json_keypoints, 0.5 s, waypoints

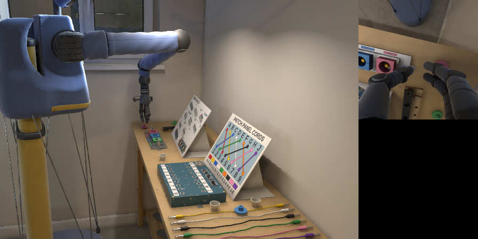R 588 117 946, 1 -5 -100, 9 100 -5, 23, tips 0 -23 176, 15 22 178, -15 23 178. Base. Camera -225 -1920 1566, 45 85 -27, 89 -46 2
{"arm": {"points": [587.2, 122.4, 1066.3, 586.4, 95.3, 947.4, 590.1, 138.0, 945.4], "thumb": [0.0, -23.0, 176.2], "index": [15.2, 21.6, 178.0], "middle": [-15.2, 23.4, 178.0]}, "base": [0.0, 0.0, 0.000]}

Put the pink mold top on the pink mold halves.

{"arm": {"points": [604.6, 184.4, 1051.1, 602.1, 161.7, 931.3, 607.4, 205.3, 931.0], "thumb": [0.0, -23.4, 176.6], "index": [15.2, 22.2, 178.5], "middle": [-15.2, 22.3, 178.5]}}
